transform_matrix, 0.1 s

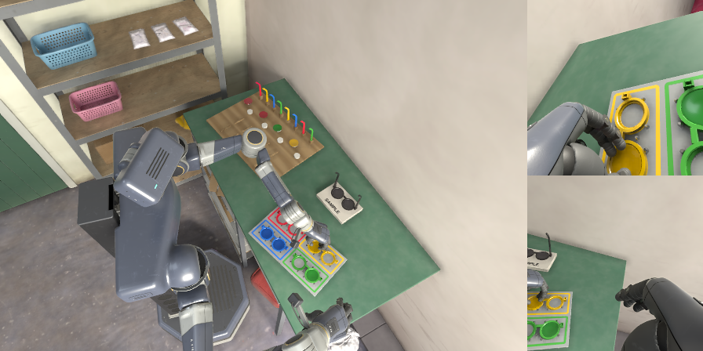R 423 -397 307, 1 39 -92, 100 6 3, 96, tips 15 -12 123, 21 106 124, 4 106 125, -13 107 122, -28 104 102. L 545 -120 30, 0 0 -100, -88 47 0, 20, tips 15 -29 124, 23 -64 125, 7 -64 125, -10 -41 63, -22 -39 58. Base. Camera 214 -544 1274, 14 53 -83, 97 -26 0
right matrix: -0.068 0.998 0.006 0.423 0.918 0.061 0.391 -0.397 0.390 0.032 -0.920 0.307; gripper: 0.096; thumb: 0.015 -0.012 0.123; index: 0.021 0.106 0.124; middle: 0.004 0.106 0.125; ring: -0.013 0.107 0.122; little: -0.028 0.104 0.102
left matrix: -0.469 -0.883 -0.002 0.545 -0.883 0.469 0.005 -0.120 -0.003 0.004 -1.000 0.030; gripper: 0.020; thumb: 0.015 -0.029 0.124; index: 0.023 -0.064 0.125; middle: 0.007 -0.064 0.125; ring: -0.010 -0.041 0.063; little: -0.022 -0.039 0.058
base: 0.000 0.000 0.000

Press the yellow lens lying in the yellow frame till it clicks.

right matrix: -0.069 0.998 0.007 0.422 0.919 0.061 0.390 -0.397 0.388 0.033 -0.921 0.308
left matrix: -0.454 -0.891 0.001 0.546 -0.891 0.454 0.003 -0.113 -0.003 0.001 -1.000 0.047; gripper: 0.043; thumb: 0.015 -0.016 0.124; index: 0.024 -0.078 0.125; middle: 0.007 -0.078 0.126; ring: -0.010 -0.041 0.065; little: -0.022 -0.039 0.059
